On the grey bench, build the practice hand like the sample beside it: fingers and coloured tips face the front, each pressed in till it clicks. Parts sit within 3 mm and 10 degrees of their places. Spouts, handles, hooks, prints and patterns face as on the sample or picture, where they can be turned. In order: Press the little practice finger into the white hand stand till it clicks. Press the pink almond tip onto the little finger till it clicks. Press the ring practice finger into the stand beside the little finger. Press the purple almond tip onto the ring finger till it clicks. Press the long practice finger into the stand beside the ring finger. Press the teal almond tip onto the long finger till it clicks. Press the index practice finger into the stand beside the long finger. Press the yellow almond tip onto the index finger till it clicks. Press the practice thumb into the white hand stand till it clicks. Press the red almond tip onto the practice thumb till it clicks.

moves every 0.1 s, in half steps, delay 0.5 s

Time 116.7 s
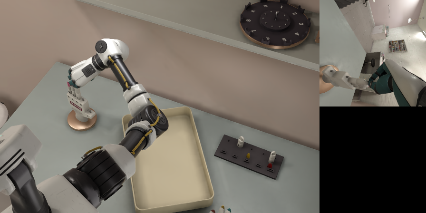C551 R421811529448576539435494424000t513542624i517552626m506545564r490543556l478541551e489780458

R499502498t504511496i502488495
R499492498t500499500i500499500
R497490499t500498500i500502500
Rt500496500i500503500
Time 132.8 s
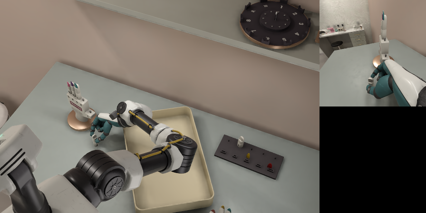C551 R437856502446574460441500581011t515529625i515566625m507543574r490540566l479539559e512788437

Rt501507497i501492497m500500498r500500498l500500498
Rt501511496i502488496m500500497r500500497
Rt501512496i502490496m500500497r500500497l501500497
R500500500i501489496m500500497r500500497
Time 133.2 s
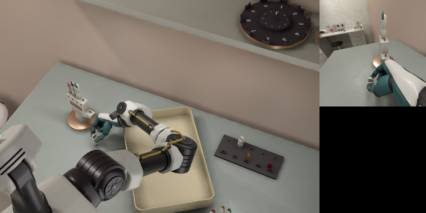C551 R437857502446574460441500581005t515533625i516561626m507543574r490540566l479539559e512788437

R500502500m500500497r500500497l501500498
R500500500m500500497r500500497l500500498
hold
Rm500500497r500500497l500500498
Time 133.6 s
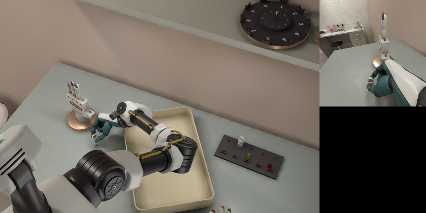C551 R437857501446574460441500581004t515533624i516560625m507543572r490540564l479539558e512788437

hold
R499498498m500500497r500501498l500501498
R497482499
R493464499499500498500m500501497r499501499l500501499
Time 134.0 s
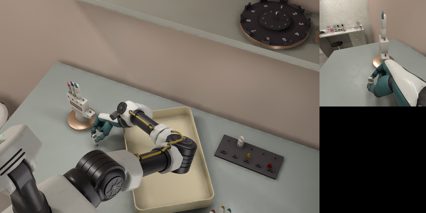C551 R437857502446574460441500581003t516533624i516560625m507544568r490540560l479539555e512788437

R488452502496502493500
R486456503492506486500
R484466509491512480500r500501499l500501499
R485474515495518478500
R485478522498526479500
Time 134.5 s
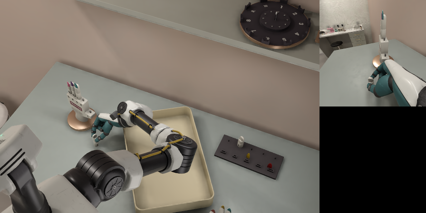C551 R437856502446574460441500581003t515533624i516560625m507544565r491541558l479540552e512787437

R484478525500530479500r500502499
R482474526502534483500
R483468523506538486500
R483464518507544487500
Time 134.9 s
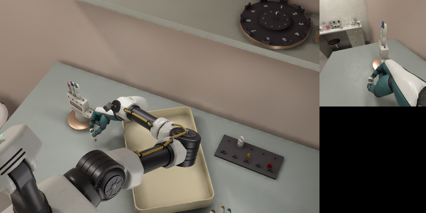C551 R435848503451577459445508583004t515533624i516560625m507545563r490541557l478541552e515782439

R482460512509546491500
R483454507511550494500
R485448506513554500500
R490442510514556506500
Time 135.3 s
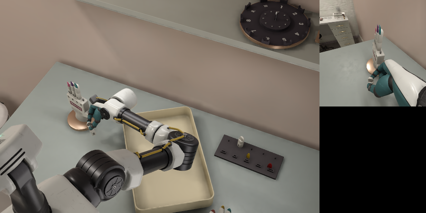C551 R432845508455583468463516592004t515533624i516560625m507545563r490543556l478542551e513786438

R491438516516556509500
R491436525516556512500
R490438533517554516500
R489442535516548517500
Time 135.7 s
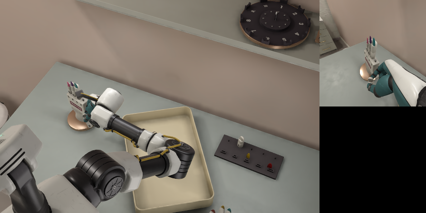C551 R429837512454588487495512599004t515533624i516560625m507545563r490543556l478542551e509793434

R491450534514544517500
R494470531511532512500
R499494523507522508500
R502504512
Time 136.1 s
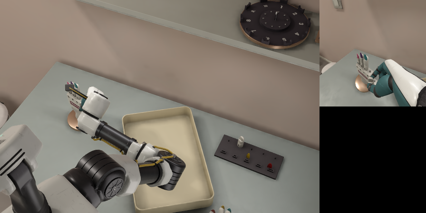C551 R427825516449585516533503594004t515533624i516560625m507545563r490543556l478542551e501802430

R502500504501504502500
hold
hold
hold
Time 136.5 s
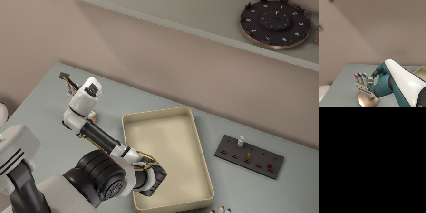C551 R426816524448576539560500580004t515533624i516560625m507545563r490543556l478542551e487809430

R497498499
R497500499
R498502501
R499504498
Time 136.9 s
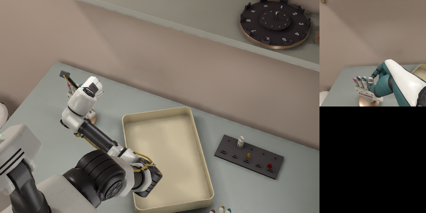C551 R427816526449575542564500577004t515533624i516560625m507545563r490543556l478542551e485810430

R499506498
R499510498
R499510498
R499510498
R498508496
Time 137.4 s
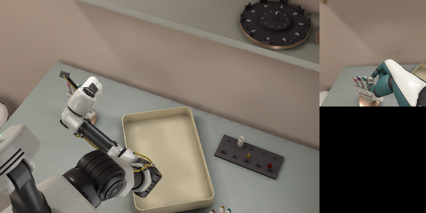C551 R426817527449575542563500577004t515533624i516560625m507545563r490543556l478542551e484810429

R498506496
hold
R499500498500502500500
hold
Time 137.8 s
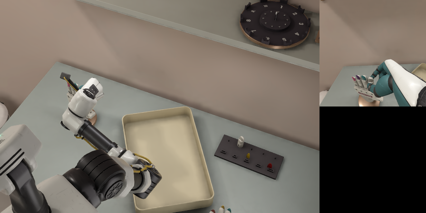C551 R426819527449575542563500577004t515533624i516560625m507545563r490543556l478542551e484811429

hold
R497506499t501515495i503486495r500500501
R497514499t502525491i504476490m500500501r500499501l500500501
R497518499t503532486i506469485
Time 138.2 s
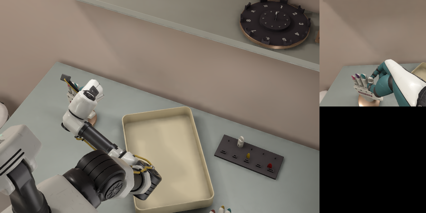C551 R426820526449575542563500577004t515534624i516560625m507545563r490543556l478542551e484811428

R500520500t502532485i504469484
R498522501m500500499r500501499l501500499
hold
hold
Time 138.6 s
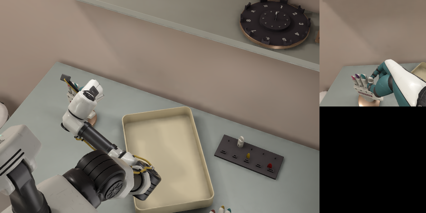C551 R426820527449574543564499577004t516534624i516560625m507545563r490543556l478542551e484811428

hold
R500510500497500499500t501517494i503483494
R499500498500500500500t500501500i500500501
R497496499t500498500i499502500
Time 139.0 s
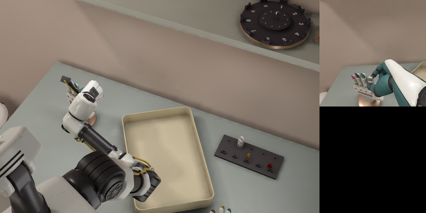C551 R426821527448574544564499577002t517535624i516559625m507545563r490543556l478542552e484812427

R499496498t500497500i499504500
R510490493497500495500t499494500i499506499m500500502r500499502l500499501
R525486484494502489500t499499500i499500500m500500504l500500503
R551494477490504481500t499501500m500499505l500500503
R573510474483506473500m500499505r500497504l500499502
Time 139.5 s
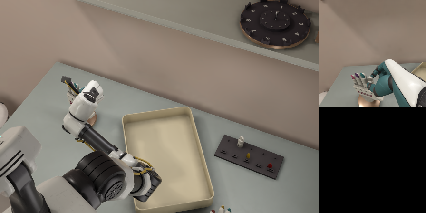C551 R426821526448573544564499577004t517534624i518560626m507545563r490543556l479542551e484811427

R589520475478506464500t499501500m499501504r500498507l501497504
R595524474476508460500m499501504l501498503
R597524473475508459500m500500502l501499503
R597524473475508459500m500500502r500500502l500500502
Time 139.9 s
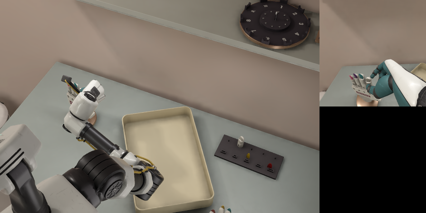C551 R429820525451576543564498577011t517529624i516565625m507545565r490542557l478541552e487810427

R597522477474510460500m500500502
R600520478474510460500l500500501
R599518481475510461500l500500501
R601520482475510461500m500499501
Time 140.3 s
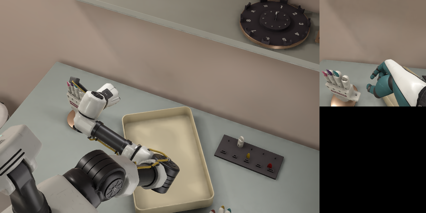C551 R447824520471590534566493574008t516531624i515562626m506545570r490540564l479539557e500803430

R603518485476512463500
R603518485476514463500
R604516487475514466500
R603518485476514468500
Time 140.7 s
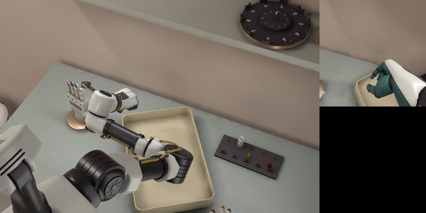C551 R468830515499598518568488572008t515531624i515562626m506544573r491540566l479539558e510794433

R603516485478512471500
R604516482477512474500
R606514482478512476500
R606514482480512479500
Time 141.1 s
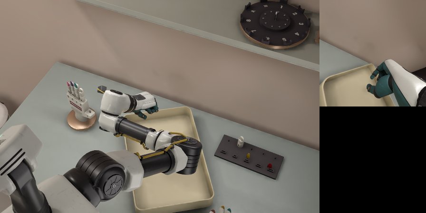C551 R490834511525597500570482569007t515531624i515562626m506543574r490540566l479539559e516786435

R607516479482510483500
R606514477483508484500
R607516474483506486500
R605514475487504489500
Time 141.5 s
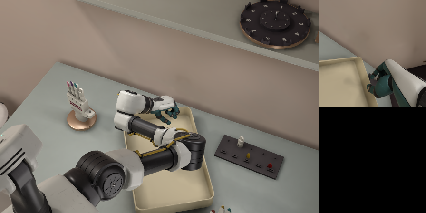C551 R512838508543588481572479566007t515531624i515562626m506543574r490540566l479539559e519781435

R604516474490502494500
R604516474492500498500
R606516473495496503500
R604518474497494506500
